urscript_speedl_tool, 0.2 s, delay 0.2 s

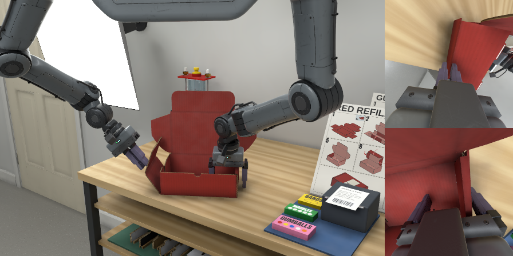R 104 572 1215, 1 99 14, 99 1 -13, 93. L -170 505 1227, 63 77 -9, 76 -64 -11, 12. Base. Camera 588, -1 30 95, 100 2 0

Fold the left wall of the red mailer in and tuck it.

speedl(in_tool([0.000, 0.000, 0.000, 0.00, 0.00, 0.00]), a=5) # right
rq_move(1) # right
speedl(in_tool([-0.003, 0.083, 0.076, -0.02, 0.01, 0.01]), a=5) # left
rq_move(98) # left
set_base([0.000, 0.000, 0.00])
